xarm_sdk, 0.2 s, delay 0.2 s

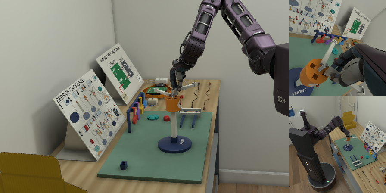R 297 -399 259, 1 -2 -100, 2 -100 2, 7, tips 12 28 104, 20 47 106, 5 49 105, -9 35 47, -18 35 43. Base. Camera 1028 799 730, -41 -85 -34, -88 46 -7
arm.set_servo_cartesian([297.2, -398.9, 259.2, 178.8, -0.5, 1.4])
arm.set_gripper_position(77)
arm.move_thumb(12.1, 28.0, 104.2)
arm.move_index(19.7, 47.1, 105.7)
arm.move_middle(4.6, 48.6, 104.9)
arm.move_ring(-8.6, 35.0, 46.9)
arm.move_little(-18.4, 35.0, 42.6)
base.move(0.0, 0.0, 0.0)

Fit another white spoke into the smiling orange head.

arm.set_servo_cartesian([297.9, -399.1, 250.4, 177.7, -0.3, 1.0])
arm.set_gripper_position(0)
arm.move_thumb(13.7, 42.1, 99.6)
arm.move_index(18.1, 38.6, 102.6)
arm.move_middle(4.9, 42.6, 102.5)
arm.move_ring(-8.8, 35.2, 46.8)
arm.move_little(-18.1, 34.9, 42.5)
